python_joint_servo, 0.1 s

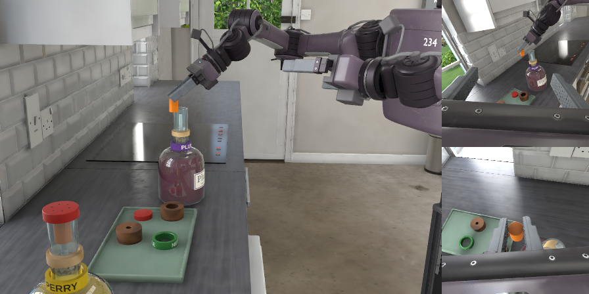R joints 70 72 -56 112 -63 -34 -59, 612 -336 1218, 79 -8 -61, -10 -99 0, 22. L joints 22 35 9 123 -70 14 -135, 473 93 1322, 34 -94 -7, -89 -30 -34, 110. Torso joints 852. Camera 942 850 1441, -35 -89 -28, -93 36 1
right.servo_j([1.217, 1.254, -0.976, 1.957, -1.098, -0.590, -1.034])
right.gripper.move(0.022)
left.servo_j([0.385, 0.611, 0.152, 2.147, -1.220, 0.240, -2.356])
left.gripper.move(0.110)
torso.move(0.852)

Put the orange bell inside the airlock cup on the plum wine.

right.servo_j([1.188, 1.384, -0.953, 2.005, -1.066, -0.526, -1.040])
right.gripper.move(0.018)
left.servo_j([0.386, 0.611, 0.151, 2.145, -1.219, 0.240, -2.357])
